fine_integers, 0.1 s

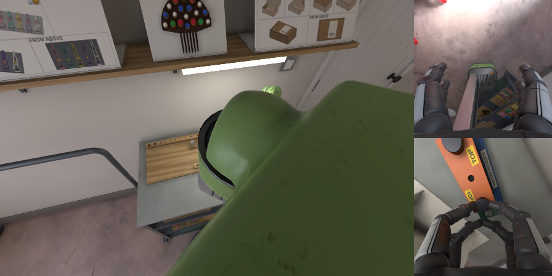R 112 -781 954, 0 0 -100, 3 -100 0, 20, tips 19 -18 146, 18 18 147, -18 6 143, -18 -6 142. L 47 569 1060, 0 0 -100, 100 -9 0, 126, tips 18 74 147, 18 -74 147, -18 -74 147, -18 74 147. Base. Head -60 52. Camera 68 -68 1661, 31 -54 -78, -87 -50 0
11176,-78110,95381,31395,421,51,1969,1854,-1801,14650,1842,1768,14656,-1842,586,14263,-1842,-633,14241,4678,56926,105965,23200,21179,-72,12610,1843,7399,14658,1842,-7408,14654,-1842,-7408,14653,-1842,7406,14654,0,0,0,-10486,9012

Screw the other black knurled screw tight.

11284,-77555,95496,31097,-4365,37,516,1860,-526,14154,2042,-30,13866,-1842,-19,13992,-1842,-135,13943,4658,56917,105962,23195,21175,-102,12610,1842,7402,14656,1842,-7410,14652,-1842,-7410,14652,-1842,7410,14652,0,2,1,-10506,9010
